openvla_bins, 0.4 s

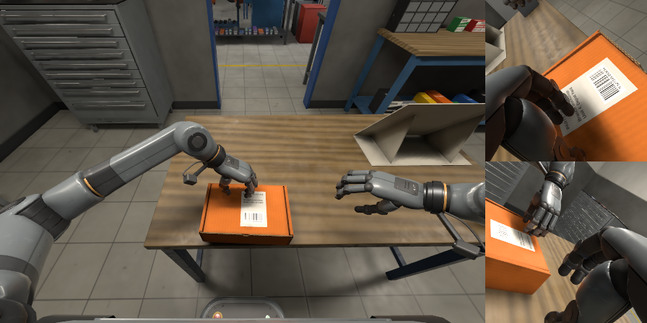R 275 100 468, -35 43 83, -76 -65 1, 45, tips 17 16 123, 26 77 124, 6 78 124, -15 78 121. L -15 92 559, -2 67 74, -100 -3 0, 40, tips 17 -18 124, 26 -74 124, 6 -76 127, -15 -75 121. Base. Head 0 49. Camera 1389, 0 -66 -75

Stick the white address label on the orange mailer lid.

128 128 128 128 128 128 120 128 128 128 128 128 128 128 128 128 128 128 128 161 138 120 114 128 124 105 128 128 128 128 128 128 128 129 127 128 128 128 128 128 128 128 128
